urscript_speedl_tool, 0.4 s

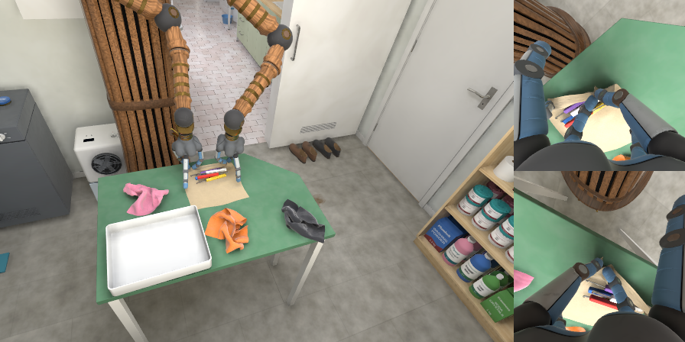R -234 1000 1005, 0 100 0, 100 0 7, 6, tips 0 -3 180, 143 0 161, 0 22 179, -146 0 157. L -47 958 1022, -7 98 20, 88 -3 47, 0, tips 0 1 176, 116 0 177, 0 -18 177, -116 0 177. Base. Camera 1860, 7 70 71, 100 -9 0

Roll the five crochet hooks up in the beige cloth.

speedl(in_tool([0.000, 0.001, 0.001, 0.00, 0.00, 0.00]), a=5) # right
rq_move(255) # right
set_thumb([0.000, 0.033, -0.028]) # right
set_index([-0.031, 0.000, 0.027]) # right
set_middle([0.000, -0.056, -0.032]) # right
set_ring([0.025, 0.000, 0.022]) # right
speedl(in_tool([0.000, 0.000, 0.000, 0.00, 0.00, 0.00]), a=5) # left
rq_move(255) # left
set_thumb([0.000, 0.000, 0.000]) # left
set_index([0.000, 0.000, 0.000]) # left
set_middle([0.000, 0.000, 0.000]) # left
set_ring([0.000, 0.000, 0.000]) # left
set_base([0.000, 0.000, 0.000])
